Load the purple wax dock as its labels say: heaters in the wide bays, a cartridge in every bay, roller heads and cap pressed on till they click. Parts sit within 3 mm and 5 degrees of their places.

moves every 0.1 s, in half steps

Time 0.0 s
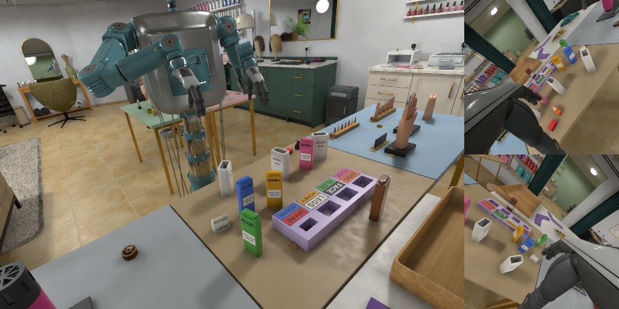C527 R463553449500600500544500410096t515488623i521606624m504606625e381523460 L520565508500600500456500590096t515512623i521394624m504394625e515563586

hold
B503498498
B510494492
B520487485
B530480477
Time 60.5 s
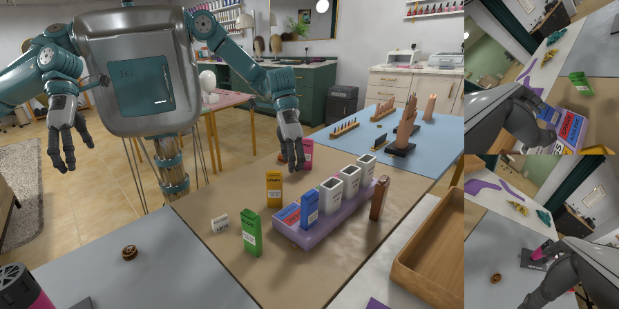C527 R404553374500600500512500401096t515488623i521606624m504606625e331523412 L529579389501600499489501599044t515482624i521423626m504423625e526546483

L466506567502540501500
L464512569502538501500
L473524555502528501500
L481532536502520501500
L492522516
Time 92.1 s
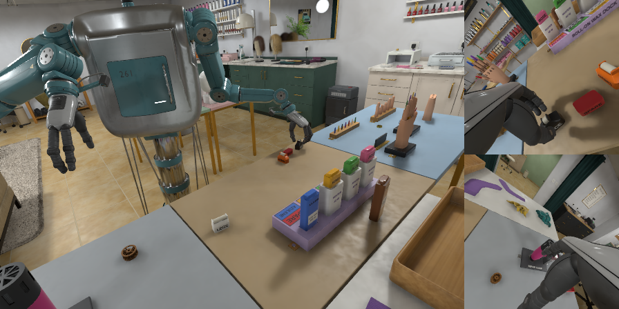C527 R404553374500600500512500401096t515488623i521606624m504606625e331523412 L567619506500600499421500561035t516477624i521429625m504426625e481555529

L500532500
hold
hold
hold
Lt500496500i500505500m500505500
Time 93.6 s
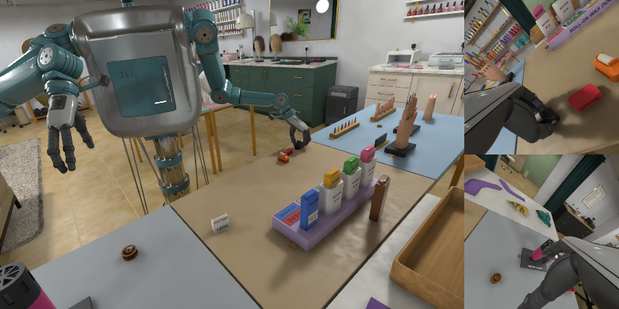C527 R404553374500600500512500401096t515488623i521606624m504606625e331523412 L567623506500600500421500561018t515471624i521438625m504437625e481557527

L502470488m501510496
L503454468500504500500i499520493
L505446440500504500500i499520492
L508446414500506500500
L510450402500506500500e519514467
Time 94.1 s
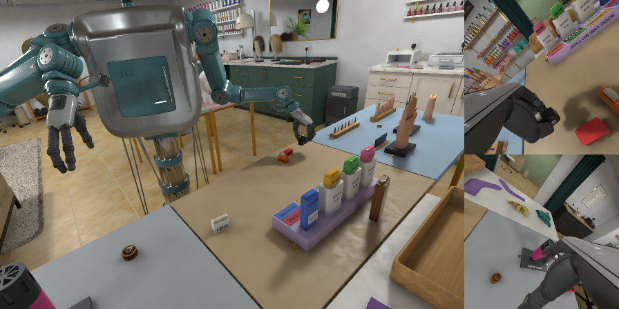C527 R404553374500600500512500401096t515488623i521606624m504606625e331523412 L569611492500600500423500564018t515470624i521438625m505437625e482557526

L510456400500506500500e524516458
L511456398500508500500e530514457
L510456397500508500500
L510456397500508500500
L510456400500508500500
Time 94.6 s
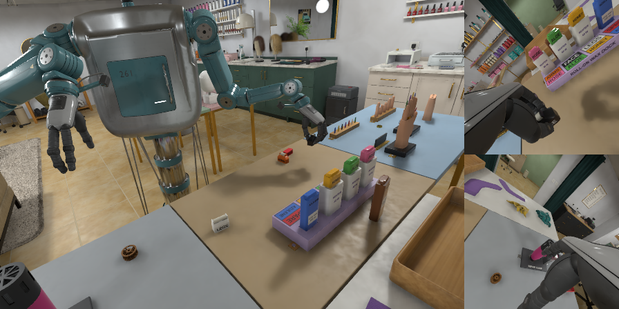C527 R404553374500600500512500401096t515488623i521606624m504606625e331523412 L571600465500600500428500569018t515470624i521438625m505437625e490560515

L510456400500510500500
L511456398497510500500
L511456398497508500500
L510456397500508500500e547496433
L508456398500508500500e547492430
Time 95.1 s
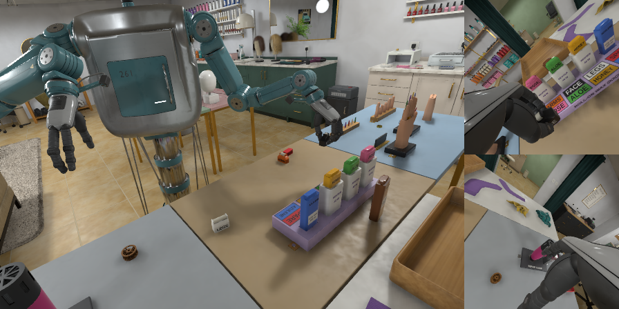C527 R404553374500600500512500401096t515488623i521606624m504606625e331523412 L574588439500600500433500575018t515470624i521438625m505437625e503560501

L508454398500508500500e547486430
L510456400500508500500e545480429
L511456398498508499500
L511456398498508499500
L510464400500508500500
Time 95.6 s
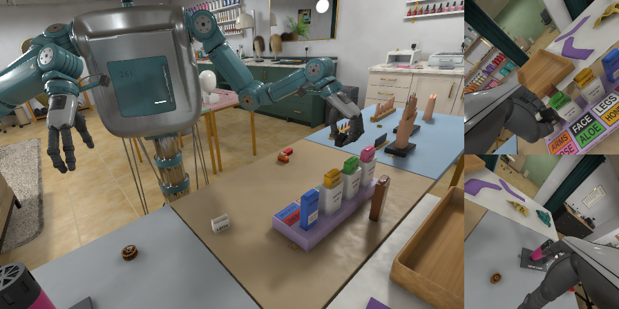C527 R404553374500600500512500401096t515488623i521606624m504606625e331523412 L576577412500600500439500579018t515470624i521438625m505437625e515555482

L509478401500506500500
L506500423498504499500
L503522456t504471488
L500530484
L500518497
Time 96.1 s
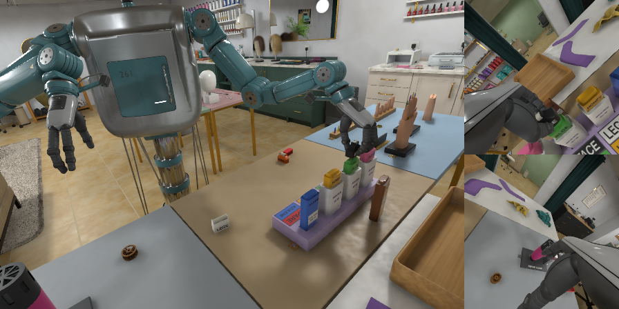C527 R404553374500600500512500401096t515488623i521606624m504606625e331523412 L577579398500600500441500581018t516470624i521438625m505437625e518550470

hold
hold
L498506499499498502500
L498510499
L498518499
L500524500500498500500
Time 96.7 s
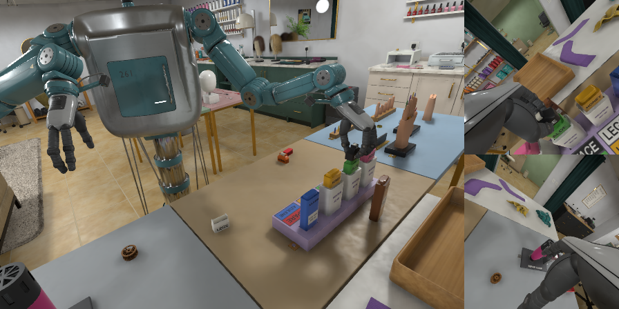C527 R404553374500600500512500401096t515488623i521606624m504606625e331523412 L577581398500600499440500580018t516470624i521438625m505437625e517550470

L500528500
L500526500
L499534502
L499540502
L499542502503500503500
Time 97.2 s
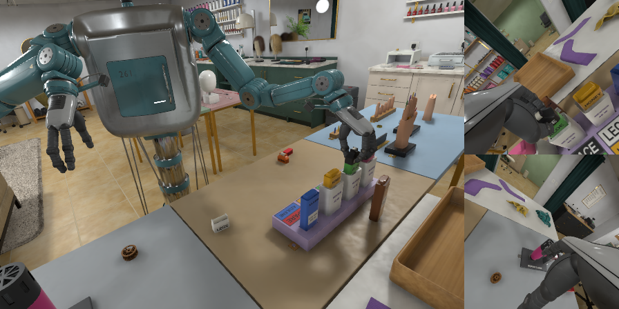C527 R403553374500600500512500401096t515488623i521606624m504606625e331523412 L577585398501600498439502579018t516471624i521439625m505438624e516551470

L499540502
hold
hold
L497528503
L499512502
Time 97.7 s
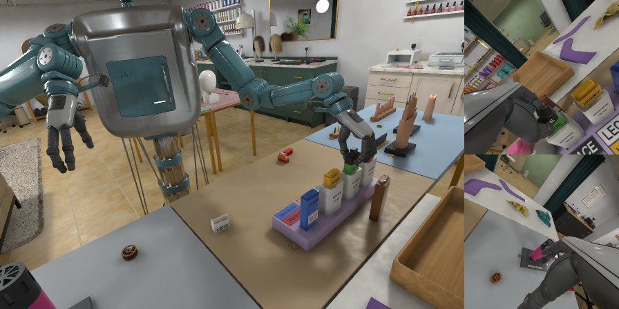C527 R403553374500600500512500401096t515488623i521606624m504606625e331523412 L577586398500600499439501579018t516472624i521439624m505439624e516551470

L499502502
L499500502
L499500502
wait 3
L500500500t501484496i499509497m500505499
L500498500t499500500i500501500m500501500
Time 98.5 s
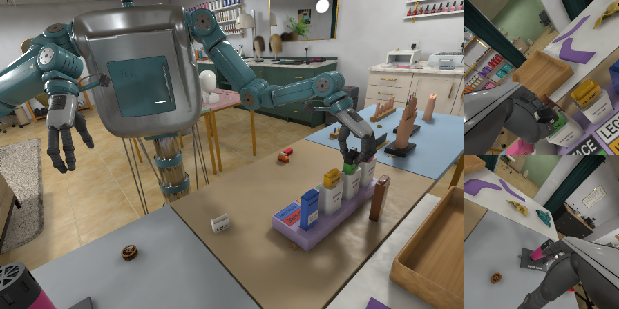C527 R404553374500600500512500401096t515488623i521606624m504606625e331523412 L577586398500600499439500579018t516472624i521439625m505438624e516551470

L500496500t500501500i500499500m500499500
L500490500t500501500i500498500m500498500
L500474500t500501500i500498500m500497500
L498454499t500502500i500498500m500497500
L488434498t500507500i500491500m500491500
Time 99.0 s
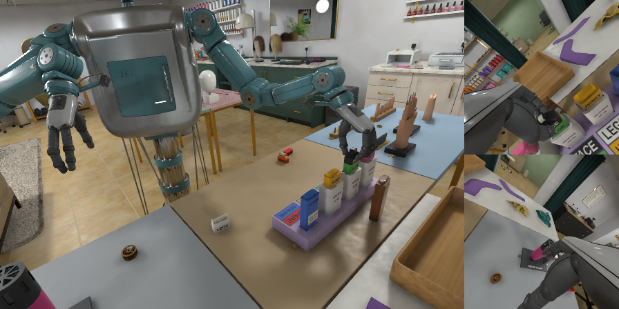C527 R404553374500600500512500401096t515488623i521606624m504606625e331523412 L577581398500600500439500579024t515475624i521436625m505435625e517550470

L473426496500502500500t500508500i500488500m500489500
L442454492500504500500
L415494487502504501500
L401526486502504501500e441538506
L402538484500504500500
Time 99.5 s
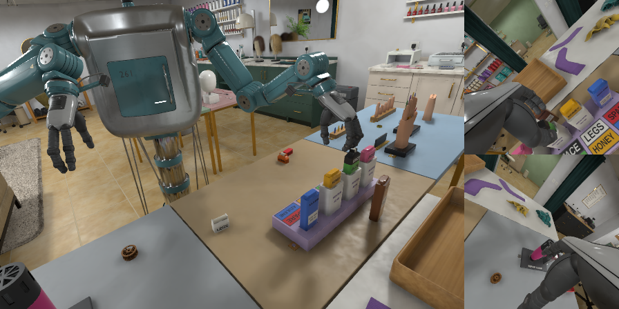C527 R404553374500600500512500401096t515488623i521606624m504606625e331523412 L561573396500600500441500581043t515483624i521424625m505424625e511554470

L402544484500506500500
L403542486500506500500
L403542486500506500500
L403542486500506500500e455520520
L403542486502506501500e473514527
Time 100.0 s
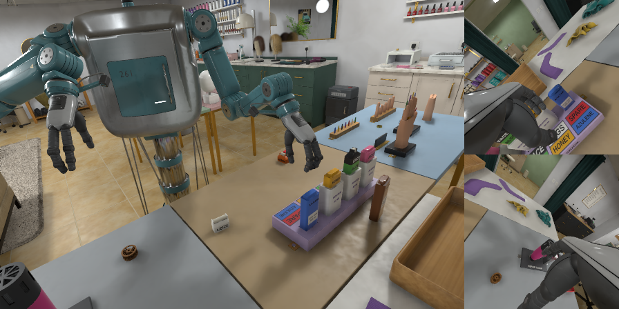C527 R404553374500600500512500401096t515488623i521606624m504606625e331523412 L535584392500600500445500584044t515483624i521424625m505424625e496562475

L403542486500506500500e487510528
L403542486499506502500e494506526
L403542486499506502500e488506518
L403542486500506500500e487504510
L402542484500506500500e486504504
